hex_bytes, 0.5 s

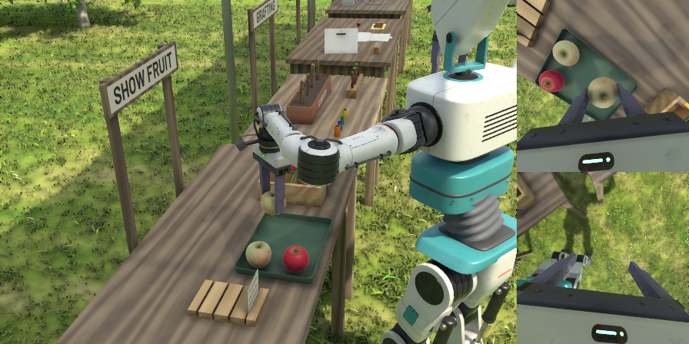R 624 599 1927, 0 100 0, 82 0 57, 128. L 5 803 1405, 0 100 0, -48 0 88, 65. Base. Camera 926, -2 45 89, 100 4 0

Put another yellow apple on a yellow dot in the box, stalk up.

800800800800800800000392B9D7FA80B7F47C1858800800800
